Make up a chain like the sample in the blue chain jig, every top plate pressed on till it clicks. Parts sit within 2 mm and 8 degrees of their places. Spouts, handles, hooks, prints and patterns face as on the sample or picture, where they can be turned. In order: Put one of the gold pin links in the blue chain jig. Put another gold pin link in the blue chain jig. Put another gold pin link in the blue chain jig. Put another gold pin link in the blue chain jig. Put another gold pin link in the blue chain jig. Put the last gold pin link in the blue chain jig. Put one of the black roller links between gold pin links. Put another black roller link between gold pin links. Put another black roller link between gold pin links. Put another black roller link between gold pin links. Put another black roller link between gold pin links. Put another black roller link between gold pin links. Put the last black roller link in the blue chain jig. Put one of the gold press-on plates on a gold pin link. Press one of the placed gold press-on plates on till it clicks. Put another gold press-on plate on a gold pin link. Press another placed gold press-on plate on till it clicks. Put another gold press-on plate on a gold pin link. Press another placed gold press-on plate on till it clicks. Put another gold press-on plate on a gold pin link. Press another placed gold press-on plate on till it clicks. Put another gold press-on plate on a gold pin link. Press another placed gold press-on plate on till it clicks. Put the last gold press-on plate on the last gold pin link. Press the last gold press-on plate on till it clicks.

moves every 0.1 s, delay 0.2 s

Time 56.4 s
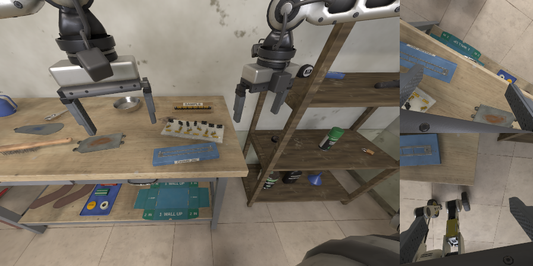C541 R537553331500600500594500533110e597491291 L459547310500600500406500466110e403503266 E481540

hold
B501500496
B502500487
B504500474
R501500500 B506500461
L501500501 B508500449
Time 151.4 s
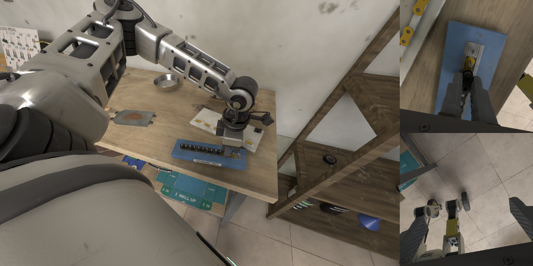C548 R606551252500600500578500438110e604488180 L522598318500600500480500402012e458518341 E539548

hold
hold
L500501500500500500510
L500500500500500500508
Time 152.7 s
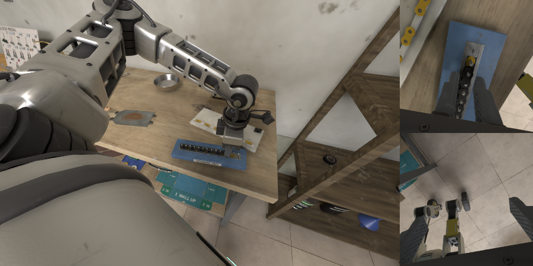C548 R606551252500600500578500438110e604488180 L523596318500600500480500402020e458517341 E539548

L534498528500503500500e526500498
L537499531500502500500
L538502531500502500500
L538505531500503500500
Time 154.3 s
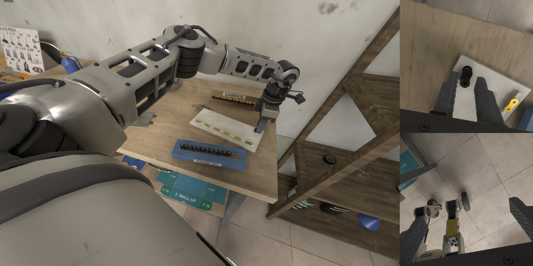C548 R606551252500600500578500438110e604488180 L558601348500600500470500405023e490527334 E539548

L500504500
hold
hold
L500500500500500500476
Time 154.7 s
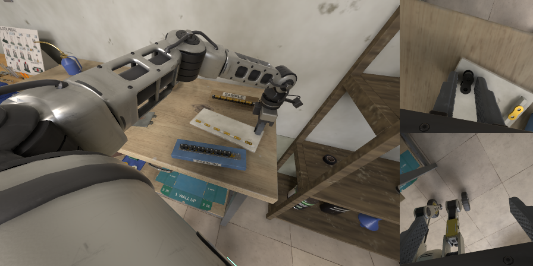C548 R606551252500600500578500438110e604488180 L558604348500600500470500404023e490529334 E539548

hold
hold
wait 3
L500491500
L499482499
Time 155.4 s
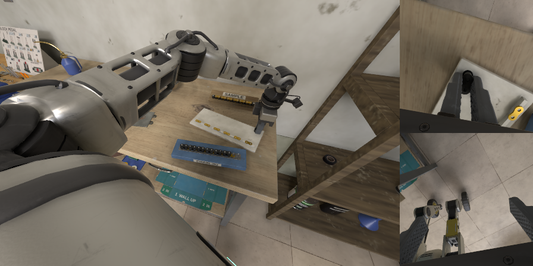C548 R606551252500600500578500438110e604488180 L558604348500600500470500404012e490529334 E539548

L496479496
L492481491500499500500
L484484483499498500500
L477488475499497500500e476482507
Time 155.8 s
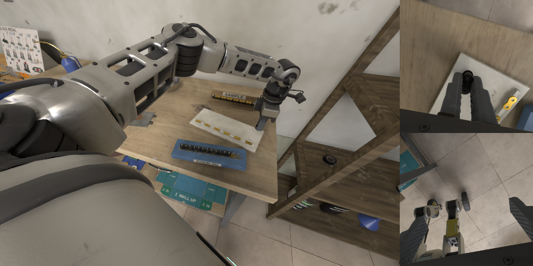C548 R606551252500600500578500438110e604488180 L557598347500600501470501405012e488526335 E539548

L472494470500497500500
L470498467500498500500
L470500466499498500500
L471501467499498501500
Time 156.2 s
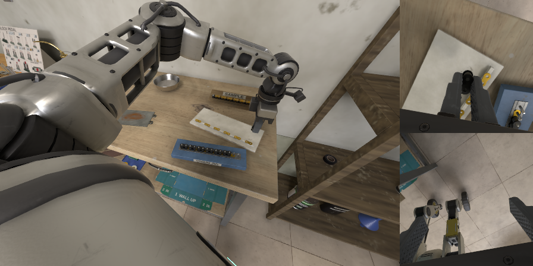C548 R606551252500600500578500438110e604488180 L548592337500600501474501403012e478518338 E539548

L472502469500498501500
L474504472500498500500
L481504479499498500500
L489504488499498501500
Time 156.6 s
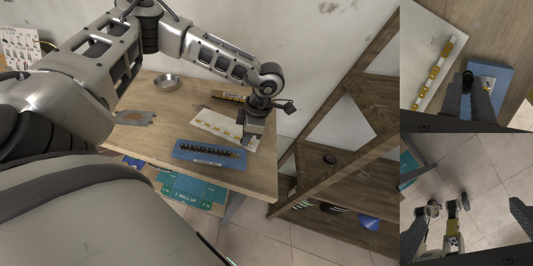C548 R606551252500600500578500438110e604488180 L535593323500600501477501403012e469516339 E539548

L496504495
L499505498500500500500
hold
hold
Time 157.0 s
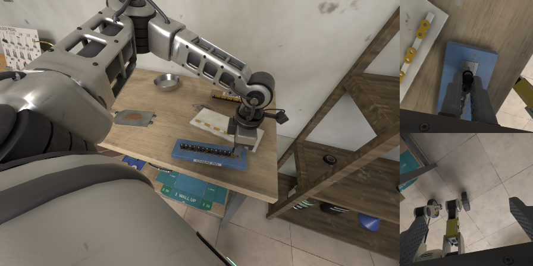C548 R606551252500600500578500438110e604488180 L529595316500600500480500402012e465516340 E539548

hold
L500501501
hold
L500502500
L500502500
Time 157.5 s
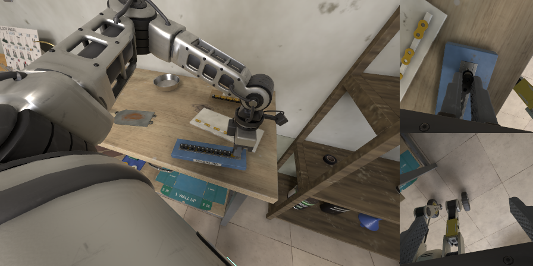C548 R606551252500600500578500438110e604488180 L529595316500600500479500402012e466516340 E539548

L500503500
L500504500
hold
hold
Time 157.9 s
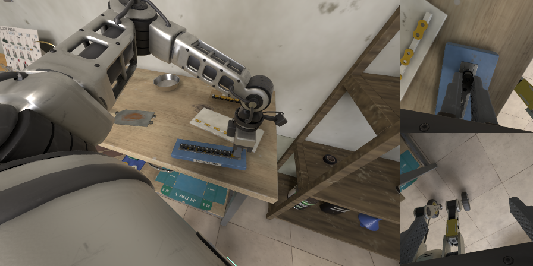C548 R606551252500600500578500438110e604488180 L529596316500600500479500402012e466517340 E539548

hold
L500504500
L500508500
L500508500
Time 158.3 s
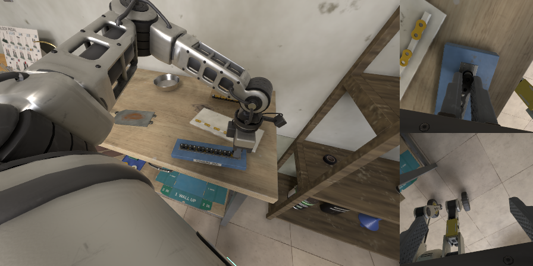C548 R606551252500600500578500438110e604488180 L529597316500600500479500402012e466517340 E539548

L501505501
hold
hold
hold
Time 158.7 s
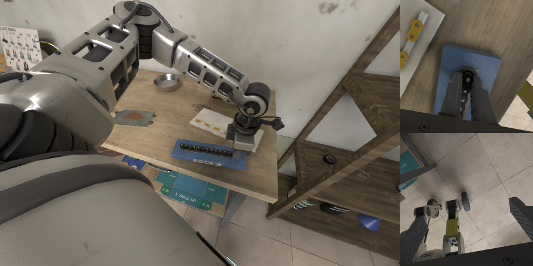C548 R606551252500600500578500438110e604488180 L529600316500600500479500402012e467519340 E539548

L500500501500500500510
L500500501500500500508
hold
hold
L500496499
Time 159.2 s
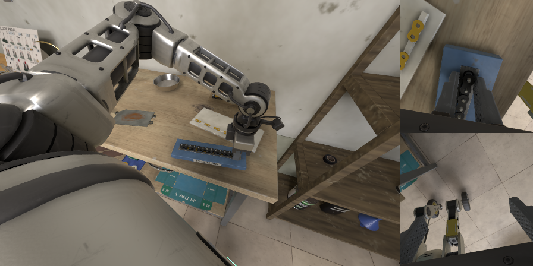C548 R606551252500600500578500438110e604488180 L529600316500600500479500402020e467519340 E539548

L500488499e498489499
L499484502500501500500e495489499
L495488507500503500500e491494500
L489493515500505500500
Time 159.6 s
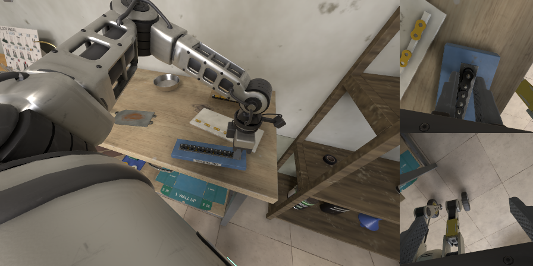C548 R606551252500600500578500438110e604488180 L529597316500600500479500402020e466517340 E539548

L482496525500506500500
L477498533500506500500
L474499537500506500500
L473500538500506500500
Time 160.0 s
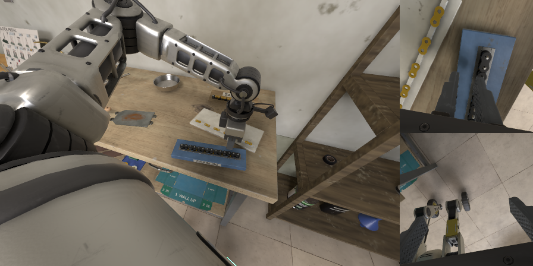C548 R606551252500600500578500438110e604488180 L523594325500600500472500404020e459516340 E539548

L473500539501506500500
L473501539501506500500
L472503538500506500500e478503495
L473508537500506501500
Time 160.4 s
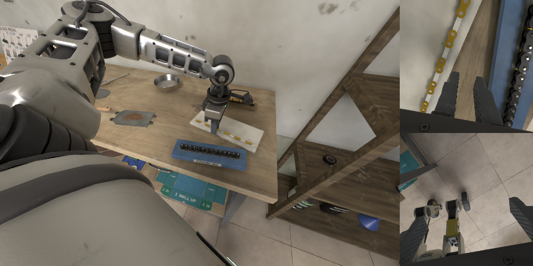C548 R606551252500600500578500438110e604488180 L512594342500600500463500407020e444519339 E539548

L476511535500507500500
L480512528500506500500
L487508519501505500500
L493504510501504500500
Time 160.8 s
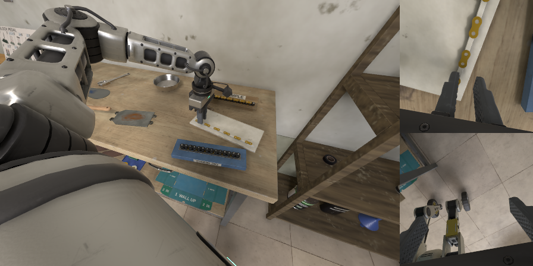C548 R606551252500600500578500438110e604488180 L500598357500600499454500411020e435521337 E539548

hold
hold
L501500500
hold
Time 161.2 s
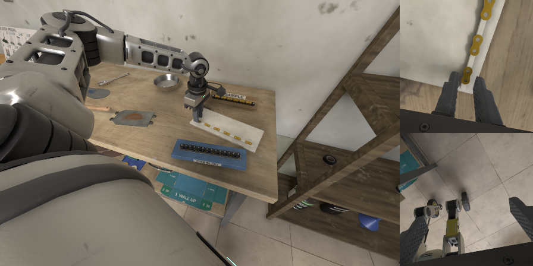C548 R606551252500600500578500438110e604488180 L497599361500600500450500413020e433522337 E539548

L500503500
L500507499
L500509499
L501508500
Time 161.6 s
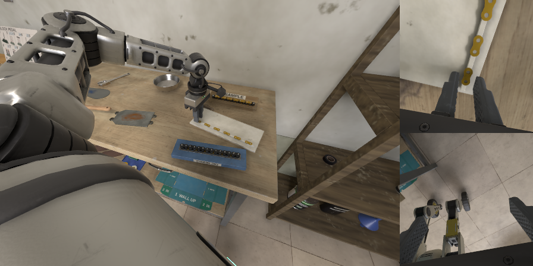C548 R606551252500600500578500438110e604488180 L497600361500600500450500413020e433522337 E539548

L500505500
hold
hold
L500500500500500500479
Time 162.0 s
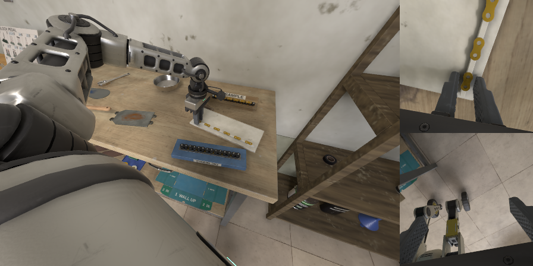C548 R606551252500600500578500438110e604488180 L498603361500600500450500413020e434523337 E539548

hold
hold
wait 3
L500494500
L500488499500499500500
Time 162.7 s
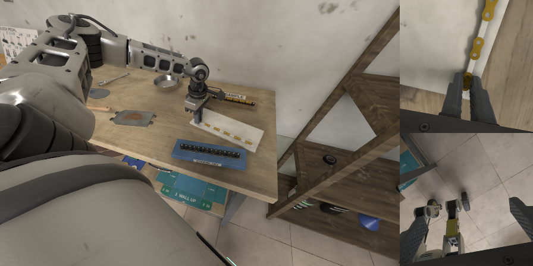C548 R606551252500600500578500438110e604488180 L498603361500600500450500413011e434524337 E539548

L499484494500496500500
L497483486500494500500
L494485473500492501500
L491489462500491501500e482494492
